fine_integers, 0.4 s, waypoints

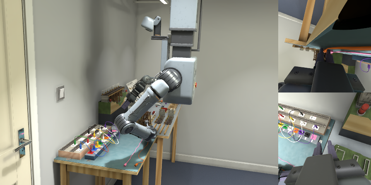R 473 -330 197, 56 32 -77, 51 -86 0, 22. L 238 -184 18, 29 -80 -53, 94 34 0, 10. Base. Camera -160 1652 735, 24 -95 -20, -97 -25 3
47302,-32956,19669,-26965,-7414,-9842,2239,23788,-18378,1824,12654,18138,-7069,1039,0,0,0

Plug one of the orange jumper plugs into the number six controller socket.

47316,-32944,19684,-26959,-7409,-9840,2239,27281,-16520,11233,9505,21481,-8704,38,-10,20,-2
